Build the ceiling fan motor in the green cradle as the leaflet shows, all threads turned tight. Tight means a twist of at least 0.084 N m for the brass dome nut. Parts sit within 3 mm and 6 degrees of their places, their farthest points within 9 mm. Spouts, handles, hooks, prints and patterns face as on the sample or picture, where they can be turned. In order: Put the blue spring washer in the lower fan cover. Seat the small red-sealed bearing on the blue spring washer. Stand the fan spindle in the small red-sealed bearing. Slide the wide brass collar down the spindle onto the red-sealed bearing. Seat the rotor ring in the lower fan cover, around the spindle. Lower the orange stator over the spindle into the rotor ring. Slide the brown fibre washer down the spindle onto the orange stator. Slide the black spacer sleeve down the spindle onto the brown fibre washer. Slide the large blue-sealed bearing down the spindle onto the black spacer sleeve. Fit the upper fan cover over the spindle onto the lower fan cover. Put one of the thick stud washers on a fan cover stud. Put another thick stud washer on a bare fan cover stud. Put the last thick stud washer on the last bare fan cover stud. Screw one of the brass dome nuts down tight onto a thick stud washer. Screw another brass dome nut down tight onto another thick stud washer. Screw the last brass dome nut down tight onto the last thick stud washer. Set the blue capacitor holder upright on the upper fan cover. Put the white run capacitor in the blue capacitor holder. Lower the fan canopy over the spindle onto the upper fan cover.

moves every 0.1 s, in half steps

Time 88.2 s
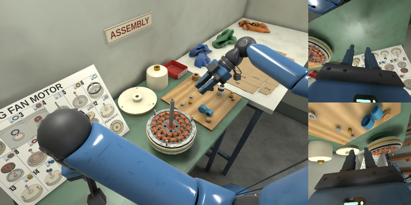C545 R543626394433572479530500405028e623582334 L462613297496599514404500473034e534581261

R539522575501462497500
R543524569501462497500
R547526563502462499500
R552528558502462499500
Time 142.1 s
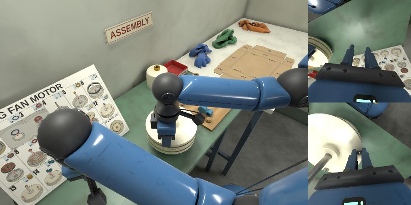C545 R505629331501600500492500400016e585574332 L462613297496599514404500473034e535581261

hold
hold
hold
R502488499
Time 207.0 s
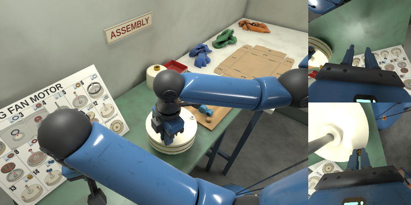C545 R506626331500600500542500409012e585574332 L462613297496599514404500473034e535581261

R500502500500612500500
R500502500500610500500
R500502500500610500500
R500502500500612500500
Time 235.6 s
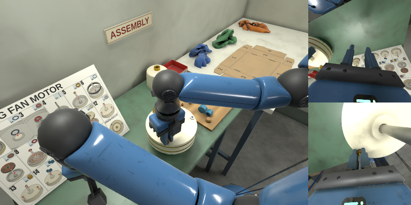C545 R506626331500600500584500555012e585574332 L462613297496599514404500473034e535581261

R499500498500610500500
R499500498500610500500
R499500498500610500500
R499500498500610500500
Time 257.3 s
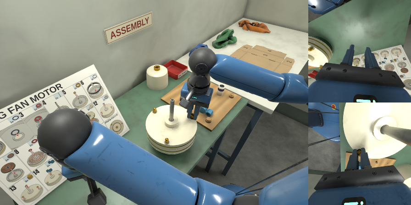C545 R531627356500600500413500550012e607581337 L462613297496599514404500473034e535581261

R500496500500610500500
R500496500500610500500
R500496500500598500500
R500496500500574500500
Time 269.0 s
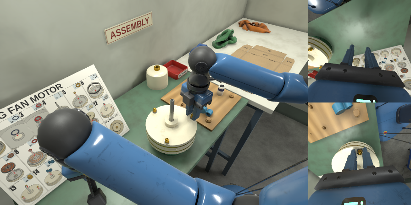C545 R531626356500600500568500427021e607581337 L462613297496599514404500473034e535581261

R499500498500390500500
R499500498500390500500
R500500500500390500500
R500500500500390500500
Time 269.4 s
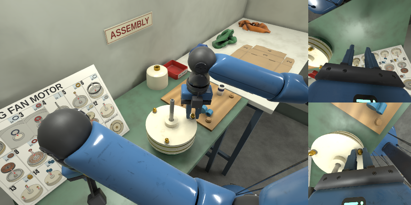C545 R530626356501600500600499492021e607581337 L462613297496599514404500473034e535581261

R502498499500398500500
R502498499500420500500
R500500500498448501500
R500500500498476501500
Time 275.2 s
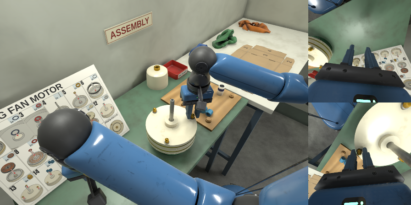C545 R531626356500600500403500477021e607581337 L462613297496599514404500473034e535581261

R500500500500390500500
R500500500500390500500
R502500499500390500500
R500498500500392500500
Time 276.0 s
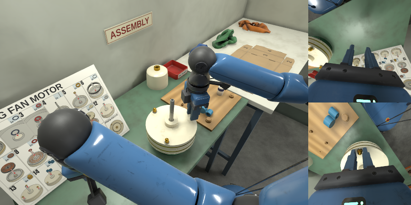C545 R530626356500600500533500406021e607581337 L462613297496599514404500473034e535581261

R500498500500390500500
R502498499500390500500
R500500500500390500500
R500500500500390500500
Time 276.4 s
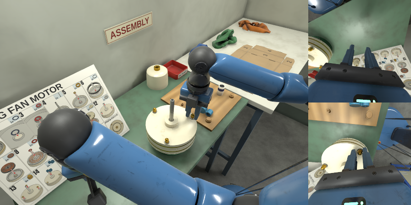C545 R531626356501600500592499461021e607581337 L462613297496599514404500473034e535581261

R499500498500390500500
R499500498500390500500
R500500500500392500500
R500498500500410500500
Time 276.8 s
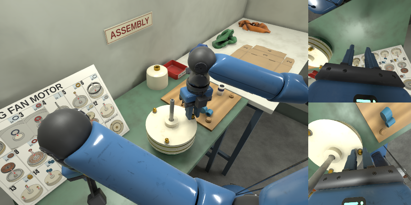C545 R530626356501600500591499540021e607581337 L462613297496599514404500473034e535581261

R502498499498432501500
R502500499498460501500
hold
hold
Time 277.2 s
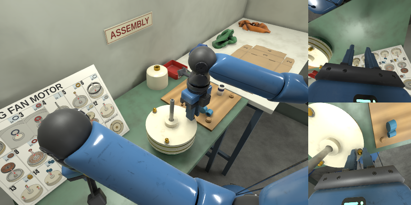C545 R531626356500600499579500562021e607581337 L462613297496599514404500473034e535581261

R500498500500500500479
hold
hold
R500500500
hold
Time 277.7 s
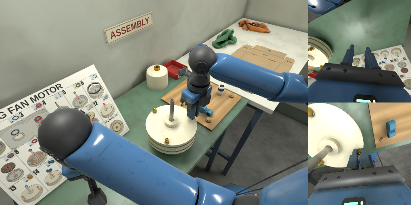C545 R531626356500600499579500562012e607581337 L462613297496599514404500473034e535581261

hold
R498500501501504502500
R498500501501538502500
R498500501500582500500
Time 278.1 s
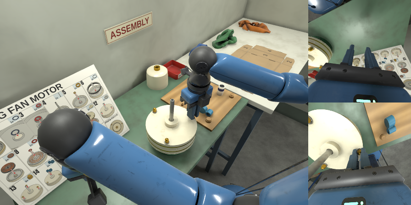C545 R531626356500600500590500544012e607581337 L462613297496599514404500473034e535581261

R498500501500604500500
R497500499500610500500
R497500499500612500500
R497500499500610500500
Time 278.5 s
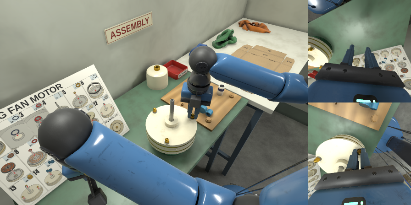C545 R531626356500600500593500463012e607581337 L462613297496599514404500473034e535581261

R497500499500610500500
R498500501500610500500
R498500501500610500500
R498500501500612500500
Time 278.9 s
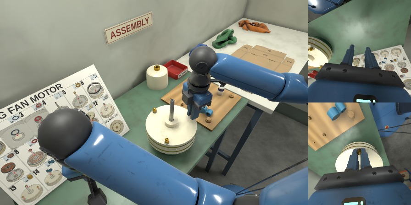C545 R531626356500600500536500407012e607581337 L462613297496599514404500473034e535581261

R497500499500612500500
R497500499500610500500
R497500499500610500500
R498500501500610500500
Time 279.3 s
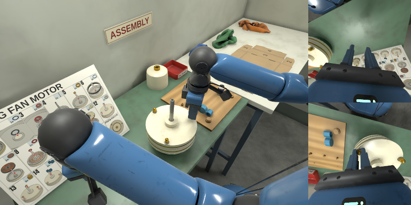C545 R531626356500600500454500411012e607581337 L462613297496599514404500473034e535581261

R498500501500610500500
R498500501500610500500
R498500501500612500500
R498500501500612500500
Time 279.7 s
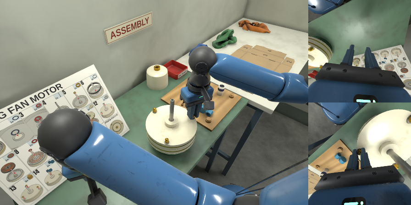C545 R531626356500600500403500475012e607581337 L462613297496599514404500473034e534581261

R497500499500610500500
R497500499500610500500
R498500501500610500500
R498498501500610500500
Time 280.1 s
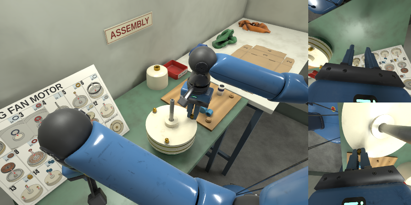C545 R531626356500600500416500555012e607581337 L462613297496599514404500473034e535581261

R498498501500610500500
R498498501500610500500
R498498501500592500500
R498498501502568499500
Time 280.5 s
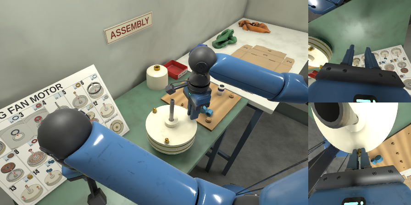C545 R531626356500600499474501597012e607581337 L462613297496599514404500473034e534581261

R498498501502540499500
R500498500501516502500
hold
R500498500500502500500
hold
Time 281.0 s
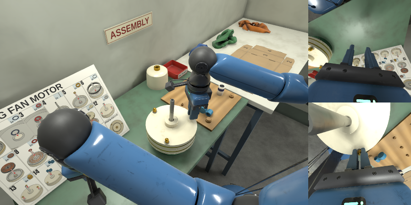C545 R531626356500600500486500599012e607581337 L462613297496599514404500473034e534581261

hold
hold
hold
R500500500
hold
hold
R500500500500502500510
R500500500500502500509
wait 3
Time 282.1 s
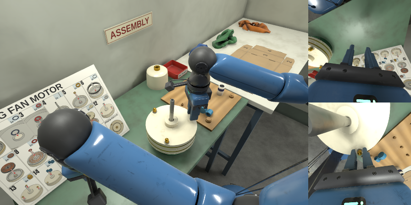C545 R531626356500600500486500599021e607581337 L462613297496599514404500473034e535581261

R500500500500500500500
hold
hold
R500482500
R503466501501500502540
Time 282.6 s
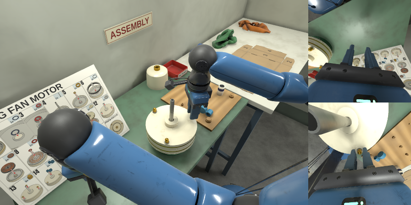C545 R530624356500600500486500599021e607581337 L462613297496599514404500473034e535581261

R507468506499494509540
R512482515499488515540
R517492522500482522540
R523496526497480525540
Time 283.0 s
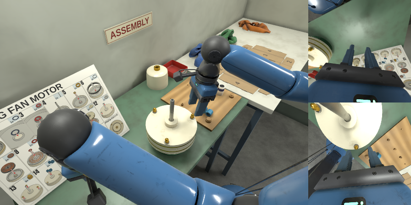C545 R533620359489599499478498598048e613582336 L462613297496599514404500473034e534581261

R523500528495480527528
R523502526495478527500
R523504526495478527500
R523506526493478528500
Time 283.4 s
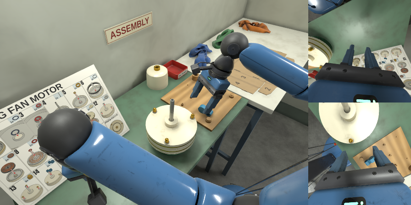C545 R538621366467594490461496592076e624582333 L462613297496599514404500473034e535581261

R523508528491478527500
R525510527490478525500
R525514527492476524500
R525520527492476524500
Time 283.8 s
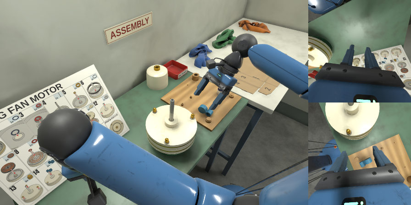C545 R544623372452585477446493584076e628582329 L462613297496599514404500473034e534581261

R528526528490476523500
R529530532489474521500
R529538538490474523500
R531542542490476523500
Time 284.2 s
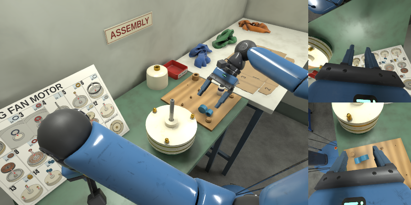C545 R550631380444572460433489573076e624582333 L462613297496599514404500473034e534581261

R526534535490476523500
R518524525489478521500
R508522510491484516500
R499522498495488510500
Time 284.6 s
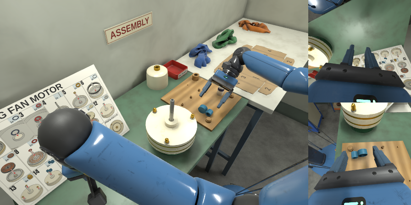C545 R553637384440560446425483564076e619581343 L462613297496599514404500473034e535581261

R498514494
hold
hold
R500500500
hold
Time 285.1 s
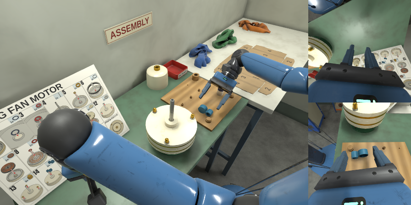C545 R553638383441559445424483563076e618581345 L462613297496599514404500473034e535581261

hold
hold
hold
R496518495
R493536492500498500500
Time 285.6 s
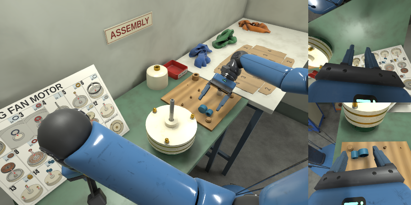C545 R553641383441559445424483563076e618581345 L462613297496599514404500473034e535581261

R491536493
R493528494
R499516496
hold
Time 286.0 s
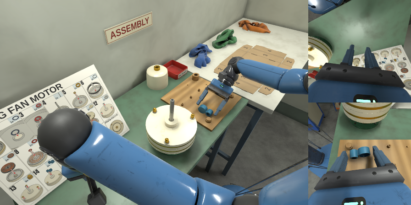C545 R551646382441559445424483562076e617581347 L462613297496599514404500473034e535581261

hold
R499498498500500500481
hold
R500500500
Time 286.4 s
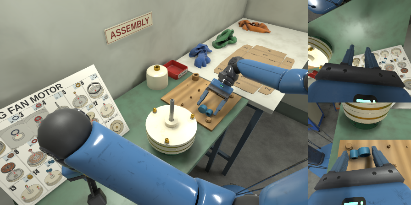C545 R551646382441559445424483562063e617581347 L462613297496599514404500473034e535581261

hold
hold
hold
R500500500500500500494
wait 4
R500502500
hold
hold
R500488500507498495500
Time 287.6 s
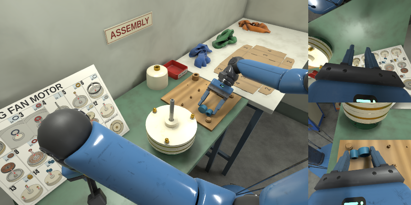C545 R551646382441559445424483562061e617581347 L462613297496599514404500473034e535581261

R501478502514496491500
R501482502522494485500
R501490502528492483500
R502496499530490482500
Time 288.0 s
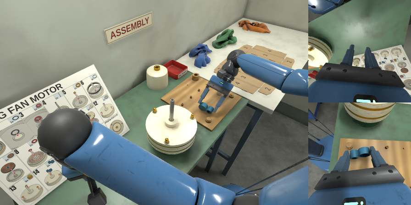C545 R552642382450573453419481556061e618582342 L462613297496599514404500473034e534581261

R503500501532490482500
R503502503532492482500
R502500506532492482500
R503500503532490482500
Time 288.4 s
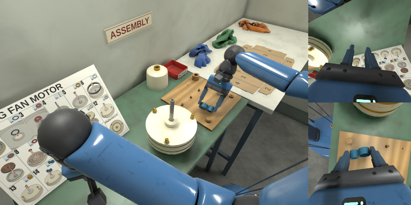C545 R552643383463587467414481547061e620582337 L462613297496599514404500473034e535581261

R503502503532490482500
R504502505532492482500
R505502509532492482500
R504502511531492480500
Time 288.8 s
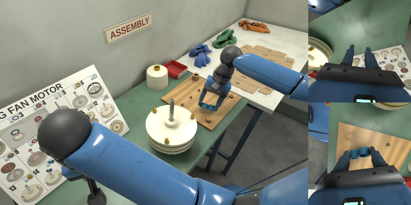C545 R553643384480597490408484535061e622582334 L462613297496599514404500473034e535581261

R504502511531492480500
R505502513532492482500
R505502513532492482500
R506502511532492484500
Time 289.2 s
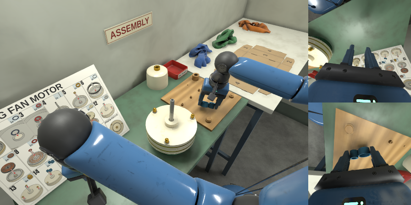C545 R554644387494599513404491526061e623582333 L462613297496599514404500473034e535581261

R505502509532490484500
R505502507533490485500
R502502506534492487500
R502502506534492489500
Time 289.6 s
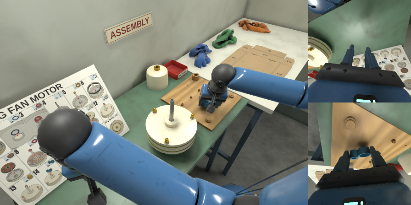C545 R555644389504592538402497518061e625582332 L462613297496599514404500473034e535581261

R504504505534490489500
R503510503529492491500
R503516501523494493500
hold
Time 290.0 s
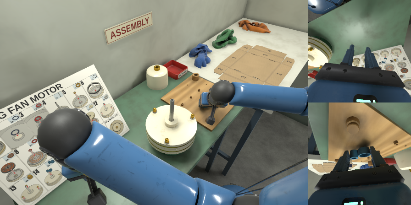C545 R555646389507581558401500511061e626582332 L462613297496599514404500473034e535581261

hold
R501500502500500500500
hold
hold
